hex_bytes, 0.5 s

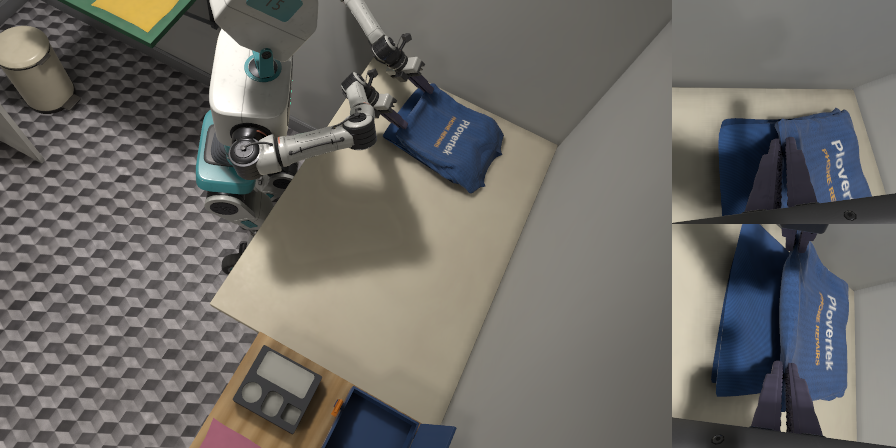R 372 1525 1055, 74 66 -9, 57 -70 -43, 6. L 474 1524 1211, 74 66 -9, 58 -70 -42, 7. Base. Camera 2405, 8 91 40, 100 -9 0

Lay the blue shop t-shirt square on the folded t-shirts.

7FB6347D59037EA861F237FC6397DF8FC80286AF52800800800
